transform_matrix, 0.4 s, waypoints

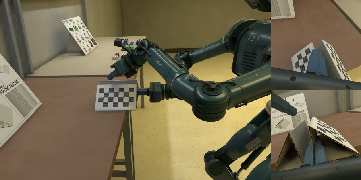R 563 -1 36, 100 0 -1, 0 -100 -2, 2. L 640 50 122, 73 -38 -57, -47 -88 -1, 0. Base. Camera 456 958 414, 9 -93 -36, -100 -8 -4
right matrix: 0.010 0.003 1.000 0.563 -0.023 -1.000 0.003 -0.001 1.000 -0.023 -0.010 0.036; gripper: 0.002
left matrix: 0.501 -0.471 0.726 0.640 -0.272 -0.882 -0.384 0.050 0.821 -0.005 -0.570 0.122; gripper: 0.000
base: 0.000 0.000 0.000

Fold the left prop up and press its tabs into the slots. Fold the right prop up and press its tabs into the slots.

right matrix: 0.016 0.004 1.000 0.564 -0.020 -1.000 0.004 -0.002 1.000 -0.020 -0.016 0.038; gripper: 0.000
left matrix: 0.502 -0.470 0.726 0.640 -0.272 -0.883 -0.384 0.049 0.821 -0.005 -0.571 0.123
